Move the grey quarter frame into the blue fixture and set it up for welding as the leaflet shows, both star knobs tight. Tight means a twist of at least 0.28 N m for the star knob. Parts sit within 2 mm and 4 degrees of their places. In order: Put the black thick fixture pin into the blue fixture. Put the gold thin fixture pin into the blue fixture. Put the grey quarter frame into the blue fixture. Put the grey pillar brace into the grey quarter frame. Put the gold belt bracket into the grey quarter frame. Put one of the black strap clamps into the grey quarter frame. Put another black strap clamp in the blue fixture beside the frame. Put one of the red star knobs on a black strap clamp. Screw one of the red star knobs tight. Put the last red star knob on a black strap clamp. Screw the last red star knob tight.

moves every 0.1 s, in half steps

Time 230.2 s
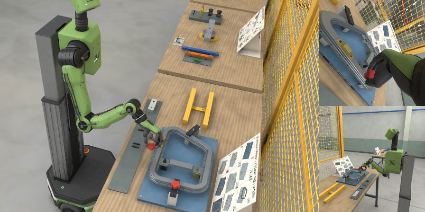C540 R524820560503590456599491490029t515521625i524561626m506569625r490544556e438816591

B500500518
R501500501 B500500534
B500500540
B500500532
B500500515
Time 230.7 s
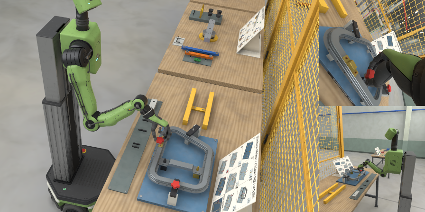C540 R535820573508590457600492500029t515521625i524561626m506569625r490544556e446816594

R496500498
hold
hold
hold
R504500502
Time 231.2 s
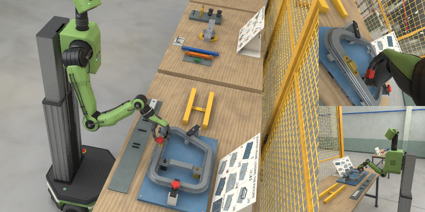C540 R535820573508590457600491500029t515521625i524561626m506569625r490544556e446816594

R517502510501496502500
R536504521501490502500
R563504540502484503500
R583504557502478503500
R596502571501472502500t501513497
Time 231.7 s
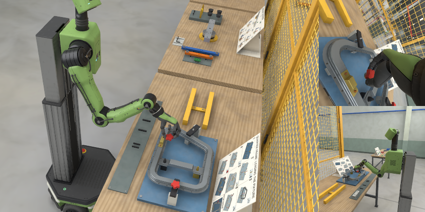C540 R550821582511591460599494514029t515521625i524561626m506569625r490544556e457814602

R598500577500468503500t501515497i498491497m500495498
R599498581497466502500t501517496i498490497m500494498
R597496582496466501500m500493498
R593496583493466500500
R582496579493468500500t502517496
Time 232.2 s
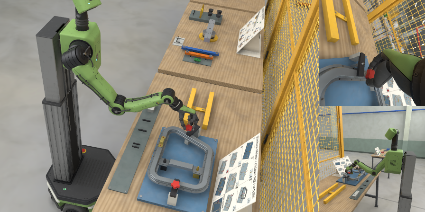C540 R575820603521590461590497543029t514522624i524561626m506569625r490544556e476805617

R557506559493476500500
R530516537497486500500
R510514517499494498500
R502506506t502511497i498492497m500496498
hold
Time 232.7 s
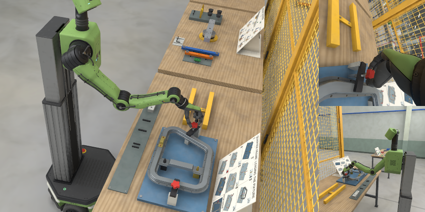C540 R581823609525589461586498551029t514521624i524561625m506569625r490544556e481800621

Rt502512498
R501500502i499493498
hold
hold
hold
R498502501501500502500
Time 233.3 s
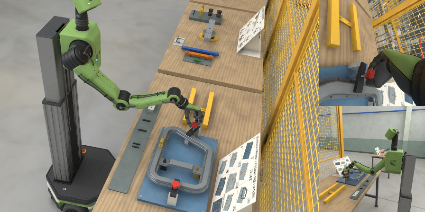C540 R582823610525589461586498551029t515521624i524561626m506569624r490544556e481800621

R500504503501500504500
R500506503
R500508500
R500510500
R500510500500502500500
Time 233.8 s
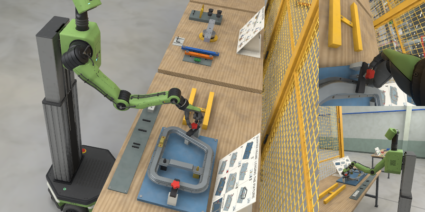C540 R581825610523589461586500551029t515521624i524561626m506569624r490544556e482800621

R500510500
R500510500501502502500
R500504500505506504500
R502502499509510506500t501513497i499492497
R503500498513516508500t502515497i499491497m500495499
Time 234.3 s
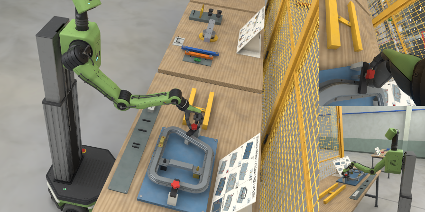C540 R582826610519592465589499546029t513521624i524560625m506569624r490544556e482799621

R503496498516518508500t503517496m500494499
R502492499t504513498i498494498m500497500
R500488500
R500486503t504514497i498492498m500496499
R501486502t503516496i499491497m500494498
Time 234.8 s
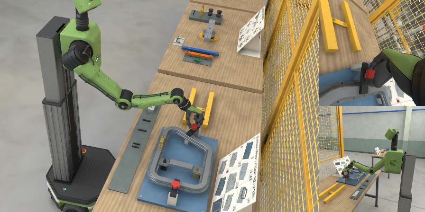C540 R582826610513594469592500540029t514521624i523561626m506569625r490544556e484797620

R500486500t503518496i499490497m500493498
hold
hold
R501492502506508501500
R502496499514518505500
R503496498522530506500
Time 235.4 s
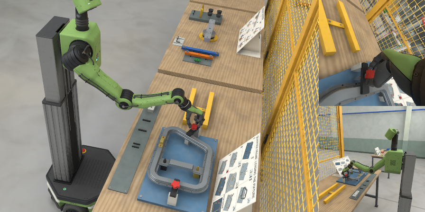C540 R582826610509596475595500532028t514522624i524560626m506569625r490544556e485796619

R505496496529540508500
R505496494532546506500
R504496492532548503500
R502494493533548500500
R501496492529544498500
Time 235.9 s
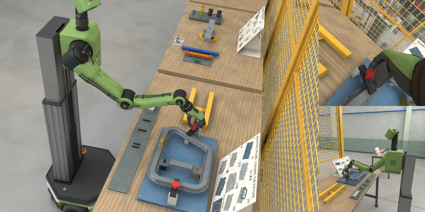C540 R582826609501600502600499491028t514522624i524560626m506568625r490544556e487794616

R500496493523534498500
R499496496515522496500
R499496498509512498500
hold
R500496500500500500500
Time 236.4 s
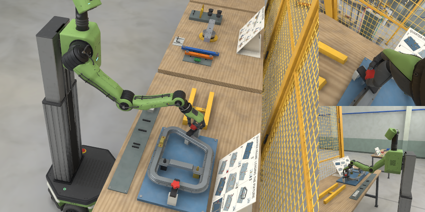C540 R582826608503599511597500477028t514522624i524560626m506568625r490544556e486795615

hold
hold
Rt503513497i498493497m500496498
Rt501504499i499498499m500498499
Rt500499500i500501500m500501500
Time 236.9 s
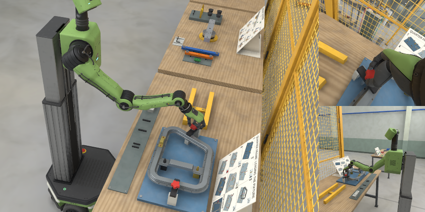C540 R583825608503599511597499477029t515521624i524561625m506569625r490544556e486795615

Rt500498500i500502500m500502500
Rt500497500i500503500m500504500
Rt500497500i500504500m500504500
Rt500493500i500516500m500509501r500498504
Rt500496500m500506501r500497506
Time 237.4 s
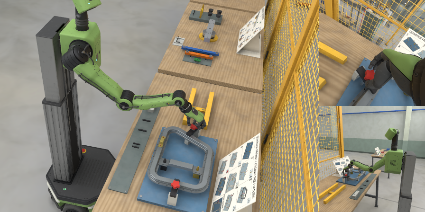C540 R582825608503599511597499477041t514516624i524568626m506575625r490543557e486795615

R500502503t500499500r500497507
Rr500499505
R500500503498496501500r500500504
R500504513487478502500
R500506527478462504500
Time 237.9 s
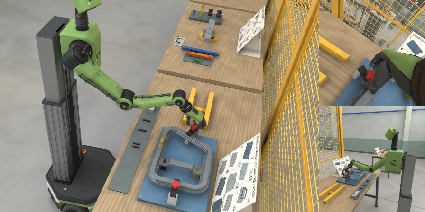C540 R582826610501600505599499487049t514515624i524579626m506578626r490540566e487794616

R503504538482466503500
R502500536493480500500
R481500514
R457500490500502500500
R469500476500508500500
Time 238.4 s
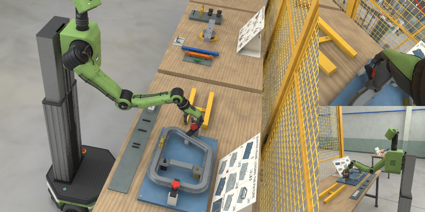C540 R578826613501600500600499499051t514515624i524579626m506582626r490540566e484797619

R494500472501508502500
R504502465501510502500m500495499
R500502457500514500500m499494499
R489502456500512500500i499498500m499494499
R480500463500510500500i498495500m500495499
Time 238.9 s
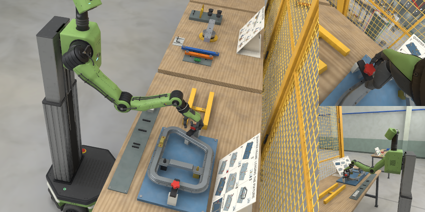C540 R577826605501600500599499490052t514515624i525587626m506577625r490540566e484798615

R472502473501508502500i498491500m500500499
R472502483501506502500i498487499m500502500
R500502483501506502500i499486499
R534500485i500487499
R559498505500496500500i500492499
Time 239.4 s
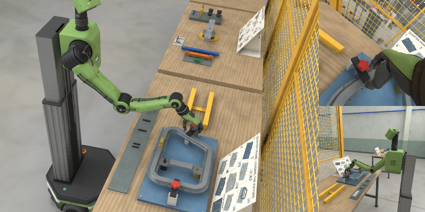C540 R579826600500600500599500485046t514515624i523573625m506578625r490540566e483797612

R563500530500488500500i500502500
R537500539500488500500i501506501
R508498537500490500500
R501498534499490498500t504503500
R511500534500492497500t506504500i500501500
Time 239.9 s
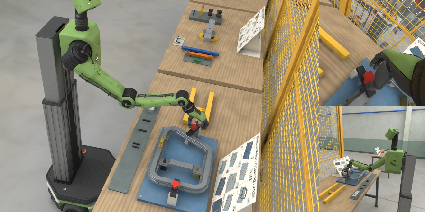C540 R585826609500600500600500495053t510510624i524578626m506578625r490540566e490791615

R523500528502494499500t507505500
R524500522500496500500t507509500
R500498523500494500500t505511500
R464500525500492500500t502511499
R442500509500498500500t500505500
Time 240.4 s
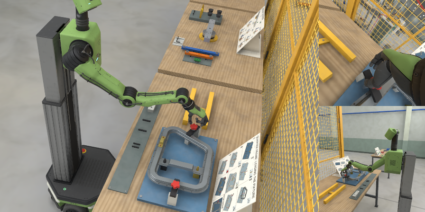C540 R583826615500600500600500501044t518519624i524578626m506578625r490540566e489791619

R442500489500504500500t497498500
R468500477500508500500
R494502472500508500500t498497500
R504502462500510500500t499498500
R500502453501514502500m499495500
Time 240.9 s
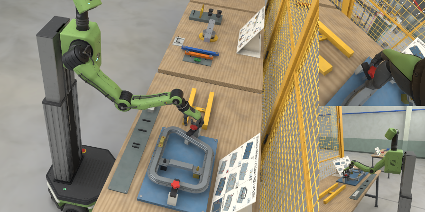C540 R578826610501600500600499495049t516516624i524579626m507582625r490540566e484798617

R489502456501512502500m499495500
R481502462498510501500m499495499
R472502473498508501500i498491499m500499499
R471502482i498488499m500501500
R498502484501506502500i498486499
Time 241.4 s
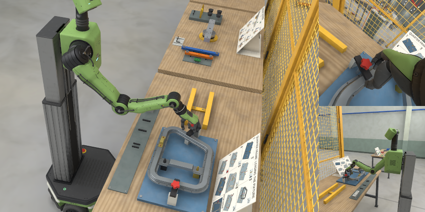C540 R574826601500600500599500486050t515515624i523583625m506577625r490540566e481800613

R534502485i499486499
R559500505500496500500i500491499m500501500
R563500530500488500500i501501501
R537500539500488500500i501505501
R508498537500490500500i501506501
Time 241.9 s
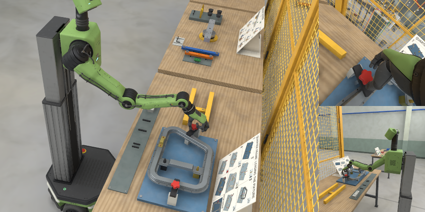C540 R585827605499600500600501491051t511511624i523576625m506578625r490540566e490790614

R502498536500492497500
R511498534500492497500t506505500
R523500528500494500500t506506500
R524500519500496500500t506509500
R498498521500494500500t504510500
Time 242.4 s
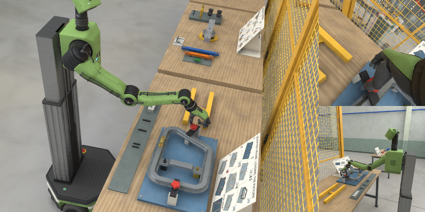C540 R588827613500600500600500498052t517512624i524578625m506578625r490540566e492788617

R464498525500492500500t501511500
R442500509500498500500t500505500
R442500489500504500500t498499500
R468500477500506500500t497496500
R495502474500508500500
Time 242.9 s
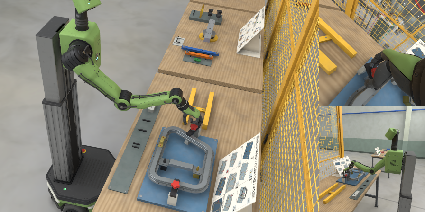C540 R578826613501600500600499498048t516517624i524578625m507582626r490540566e484798619

R504504462500510500500
R500502453501514502500m499495500
R491502454501512502500
R481502462500510503500i498495500m499496500
R471502474498508501500i498491500m500500499
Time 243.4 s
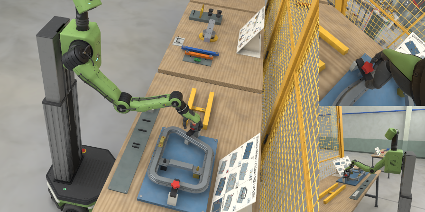C540 R576826603500600500599500488051t515516624i525587626m506577625r490540566e483798614

R472502483500506500500i498488500m500501500
R500502483500506500500i499486499
R534502485i499486499
R559500505500496503500
R563502530501490502500i500502500
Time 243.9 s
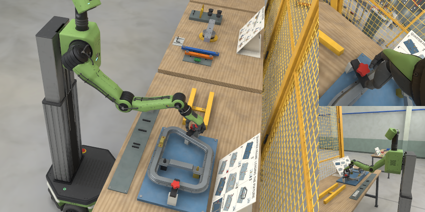C540 R582827602499600500599501487045t515516624i523572625m506578625r490540566e486795612

R537500539500488500500i501505501
R508498537499490498500i501505501
R501498534500490497500t505503500i501503500
R511500534499492498500t506505500
R523500528500494500500t507506500
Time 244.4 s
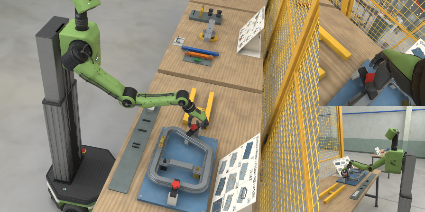C540 R586827611500600500600500496054t513509624i524578625m506578625r490540566e490790616

R526498521500496500500t507509500
R498498521500494500500t504511500
R464500525502494499500t501511500
R442502509502498499500t499505500
R442498489500502500500t497498500
